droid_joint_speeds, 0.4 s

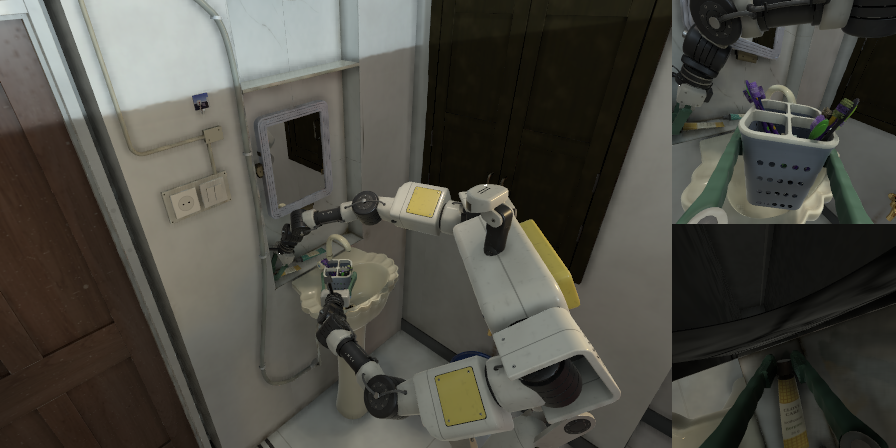R joints 115 29 -123 33 -41 18 73, 842 -513 918, 44 -3 -90, 54 -79 30, 22. L joints 80 -9 -66 61 -31 15 -138, 541 -346 1040, -4 -99 -11, -100 4 4, 105. Torso joints 468. Camera 442 849 2024, 7 -85 -53, -100 -5 -5

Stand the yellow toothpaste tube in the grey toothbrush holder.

[0.38, 0.39, 0.06, 0.81, -0.13, -0.31, 0.15, 0.90, 0.00, 0.00, 0.00, -0.01, 0.00, 0.00, 0.00, 0.23, 0.001]
